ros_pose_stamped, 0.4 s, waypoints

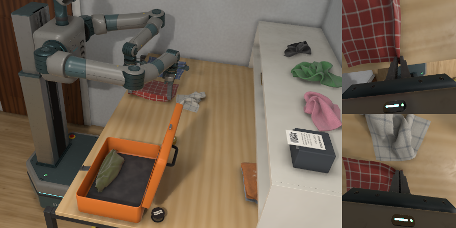R 633 64 32, 0 0 -100, -1 -100 0, 2. L 398 74 32, 1 0 -100, -1 -100 0, 10. Base. Camera 868 -1579 1068, -11 81 -57, 98 17 6
right_pose: {position: {x: 0.6332, y: 0.0640, z: 0.0320}, orientation: {x: -1.000, y: 0.003, z: -0.001, w: 0.001}}
right_gripper: {position: 0.0023}
left_pose: {position: {x: 0.3984, y: 0.0744, z: 0.0320}, orientation: {x: 1.000, y: -0.004, z: 0.004, w: 0.000}}
left_gripper: {position: 0.0098}
base: {forward: 0.0000, left: 0.0000, turn_left: 0.000}

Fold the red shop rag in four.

right_pose: {position: {x: 0.6350, y: 0.0542, z: 0.0670}, orientation: {x: -1.000, y: 0.008, z: 0.002, w: 0.000}}
right_gripper: {position: 0.0000}
left_pose: {position: {x: 0.4002, y: 0.0646, z: 0.0670}, orientation: {x: 1.000, y: -0.004, z: 0.000, w: 0.000}}
left_gripper: {position: 0.0047}
base: {forward: 0.0000, left: 0.0004, turn_left: 0.000}
